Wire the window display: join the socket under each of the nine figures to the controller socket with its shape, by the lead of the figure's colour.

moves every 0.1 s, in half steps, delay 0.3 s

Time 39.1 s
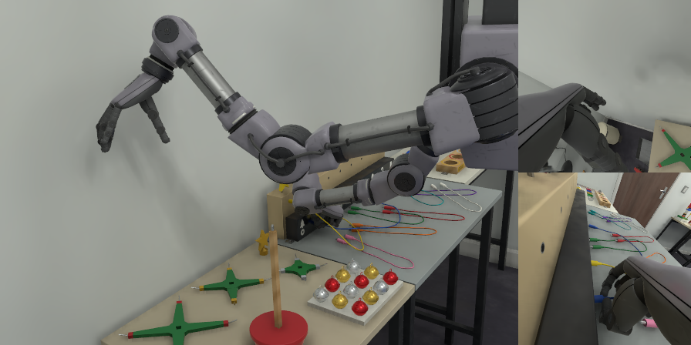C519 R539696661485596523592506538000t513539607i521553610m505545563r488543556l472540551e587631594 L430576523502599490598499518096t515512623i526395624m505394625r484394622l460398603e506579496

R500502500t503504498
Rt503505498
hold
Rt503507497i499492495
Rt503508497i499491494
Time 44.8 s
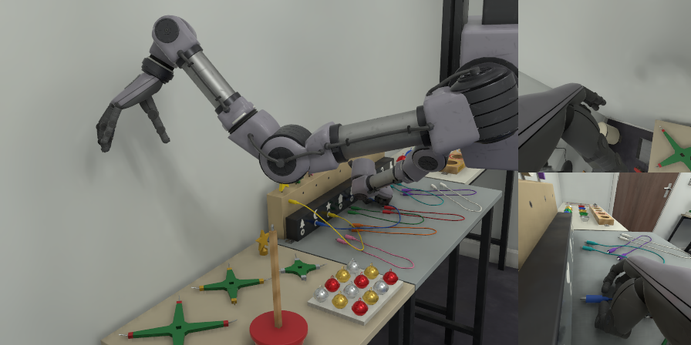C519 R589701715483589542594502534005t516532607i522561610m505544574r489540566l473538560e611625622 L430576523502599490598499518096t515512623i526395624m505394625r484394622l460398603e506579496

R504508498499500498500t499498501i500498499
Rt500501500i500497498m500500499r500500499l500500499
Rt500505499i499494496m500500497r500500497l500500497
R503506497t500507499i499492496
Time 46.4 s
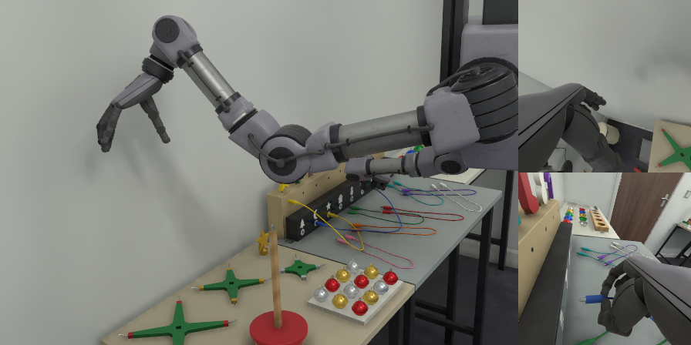C519 R582682702485593532593502537000t514538607i521552609m505544564r488541557l473539552e625628620 L430576523502599490598499518096t515512623i526395624m505394625r484394622l460398603e506579496

R438474480490496496500
R447484498490498498500t503507497i500492495r500501500
R461494510492498497500t502504498i499495497
R475498513493498499500
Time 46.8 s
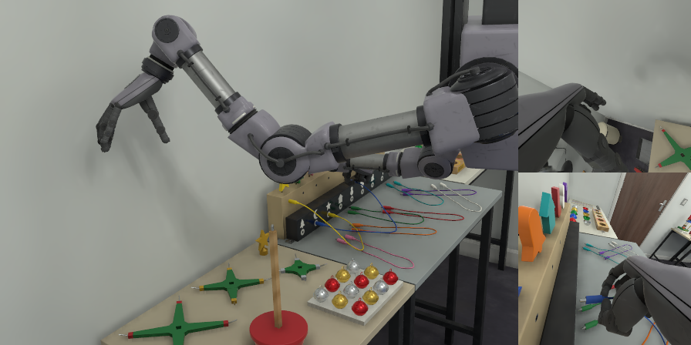C519 R567673692487596525592502539000t514538607i521552609m505545563r488543555l472540551e613629617 L430576523502599490598500518096t515512623i526395624m505394625r484394622l460398603e506579496

R487502510
R492502508t502505498
R497502503
hold
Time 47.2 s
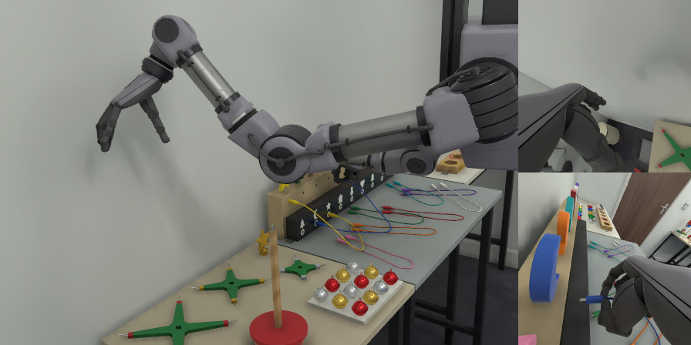C519 R560672694489597519592503540000t514537608i521552609m505545563r488543555l472540551e602626618 L430576523502599490598500518096t515512623i526395624m505394625r484394622l460398603e506579496

hold
hold
R497500503503500503500
R493502505506498508500
R494502507509498511500
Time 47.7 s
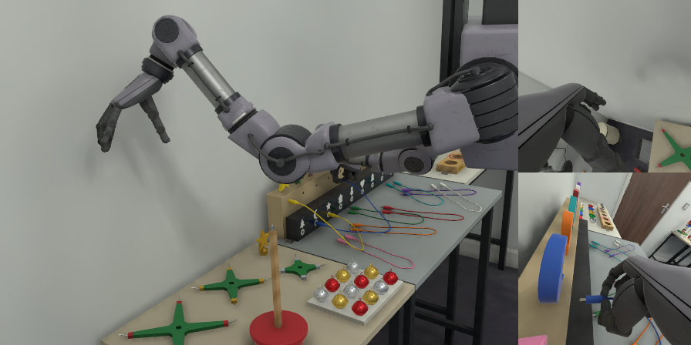C519 R559672694489597519592503540000t514537608i521552609m505545563r488543555l472540551e600625618 L430576523502599490598499518096t515512623i526395624m505394625r484394622l460398603e506579496

R494502507509498511500
R492502508506498508500
R490502508
R490500508
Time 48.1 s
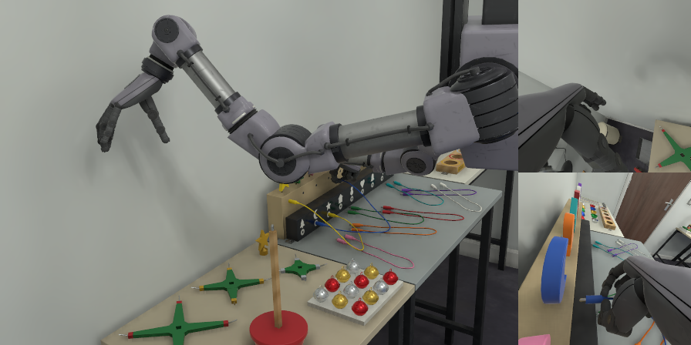C519 R558673695484596523591506540000t514537608i521552609m505545563r488543555l472540551e602626618 L430576523502599490598499518096t515512623i526395624m505394625r484394622l460398603e506579496

R489498509
R484496509
R478494514t503506498i500494497
R472492516t503507498i499493496
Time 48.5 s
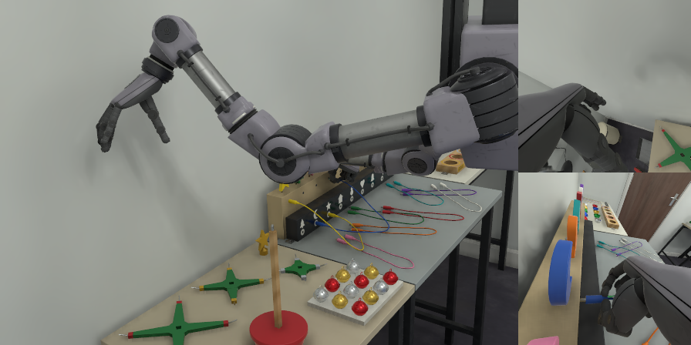C519 R556673697480595525591508541000t514537608i521552609m505545563r488543555l472540551e602626618 L430576523502599490598499518096t515512623i526395624m505394625r484394622l460398603e506579496

R470492517t503507497i499491495
R474492515t504508497i499490494
R472490516t504508496i499488493
Rt505509496
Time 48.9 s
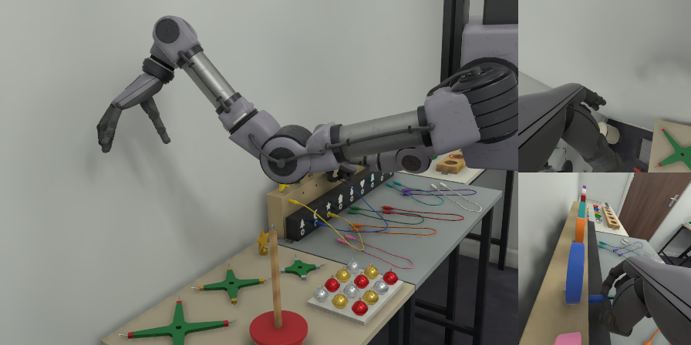C519 R554673699481595524591508541000t513538607i521553610m505545563r488543555l472540551e598624619 L430576523502599490598499517096t515512623i526395624m505394625r484394622l460398603e506579496

R478492514i499487493
R490496508
R504500500
R504500500
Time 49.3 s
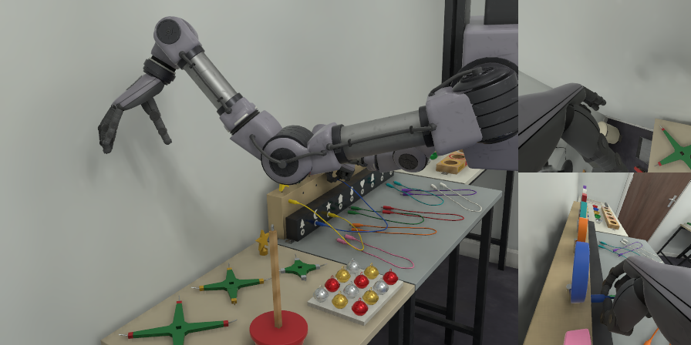C519 R554673699481595524591507540000t512540607i521554610m505545563r488543555l472540551e596623619 L431577523503599489598499517096t515512623i526395624m505394625r484394622l460398603e506579496

hold
hold
R502500499
R507500495t503506497i499493495m500499503r500499502l500500502
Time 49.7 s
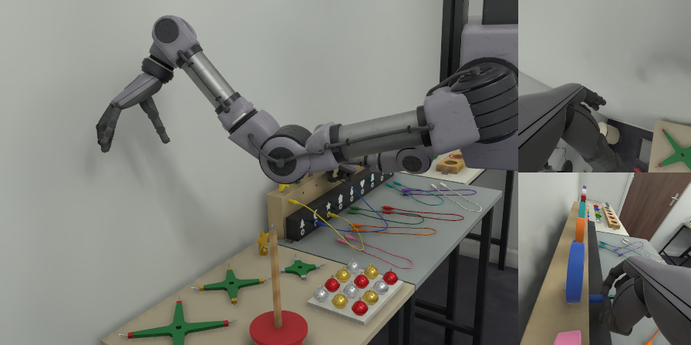C519 R554673698480595525591508541000t513539607i521553610m505545563r488543555l472540551e599624618 L430576523502599490598499518096t515512623i526395624m505394625r484394622l460398603e506579496

R513498490t502499499i500502498m500499506r500499505l501498505
R523498482t502494501i501509500m500498508r500497508l500499506
R538496471502496499500t501494501i501510500m500499508r500499506l500499505
R547498467506490500500t501494501m500500506r500499505l500499504
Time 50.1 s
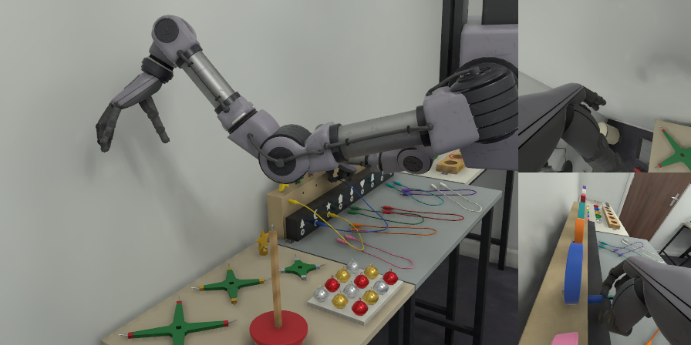C519 R555672698480595525591508542000t514538608i521552610m505544564r488543557l472540552e600625618 L430576523502599490598500518096t515512623i526395624m505394625r484394622l460398603e506579496

R550526468509484501500t500497500i500502500r500499503
R549560473510480502500t500499500
R545578477510478502500l500500501
R539578479510478502500
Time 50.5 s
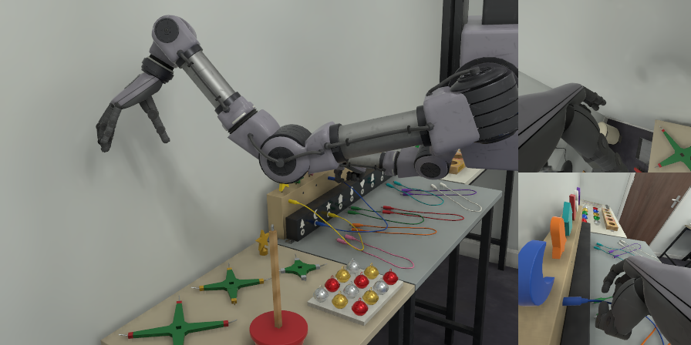C519 R562672693479594527589507546006t516532608i522562609m505543573r489541564l473538558e611629616 L430576523502599490598499518096t515512623i526395624m505394625r484394622l460398603e506579496

R531566485510478502500
R525554487510480502500
R518538492507484501500
R513526495505488502500
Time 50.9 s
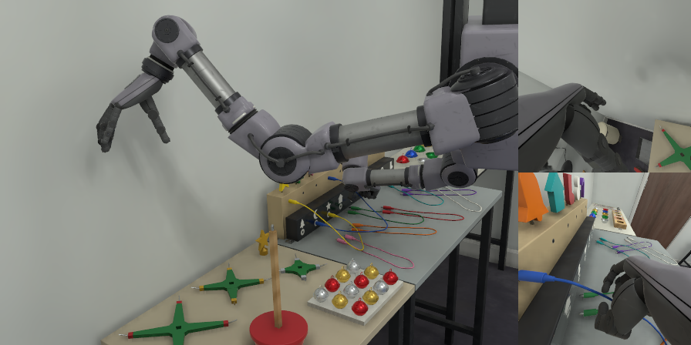C519 R571687688473592529581504559007t516531608i522561609m505543574r489540566l473538560e626633610 L430576523502599490598499518096t515512623i526395624m505394625r484394622l460398603e506579496

R507516497505492502500
R506508498
R500504500502498499500
hold
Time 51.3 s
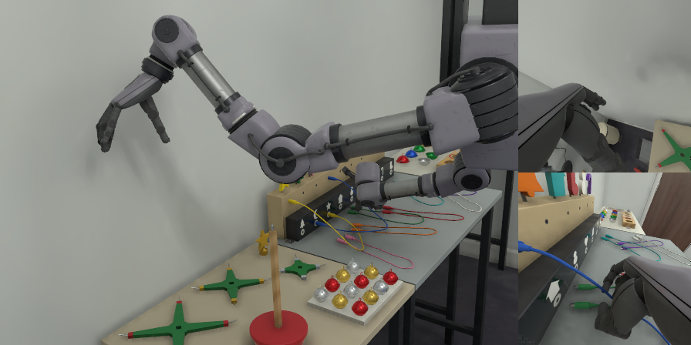C519 R574694687469590531574502568007t516531608i522561609m505543574r489540566l473538560e633635606 L430576523502599490598499518096t515512623i526395624m505394625r484394622l460398603e506579496

hold
hold
R506488498
R511476495
R517466493
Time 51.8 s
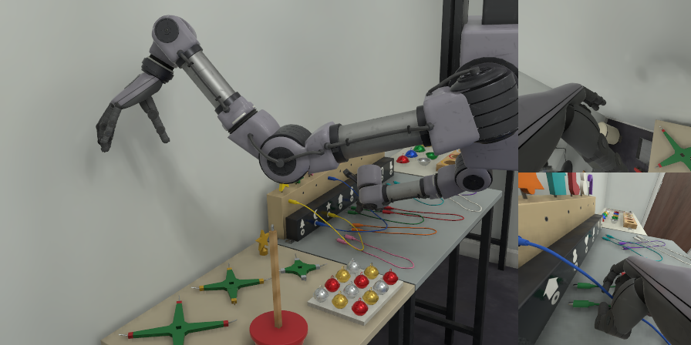C519 R575695687469590532573501569007t516531608i522561609m505543574r489540566l473538560e634635605 L430576523502599490598499518096t515512623i526395624m505394625r484394622l460398603e506579496

R517466493
R505482507
R490506524
R476538530501500502500
